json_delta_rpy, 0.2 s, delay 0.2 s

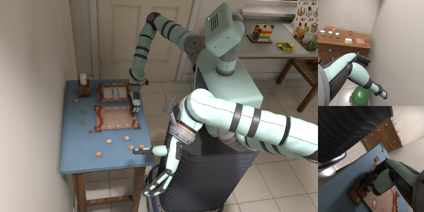R 347 -217 6, 19 2 -98, -10 99 0, 0, tips 15 35 90, 16 44 91, 5 36 57. L 425 411 479, 83 -2 -55, 16 -95 28, 81, tips 13 10 103, 18 -89 104, 3 -89 105. Base. Camera 512 722 1023, -22 -67 -71, -98 17 13

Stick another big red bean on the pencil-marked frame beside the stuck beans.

{"right": {"grip": 0.01, "thumb": {"thumb_x": 0.2, "thumb_y": 2.1, "thumb_z": -0.2}, "index": {"index_x": 1.0, "index_y": -2.5, "index_z": -0.2}}}
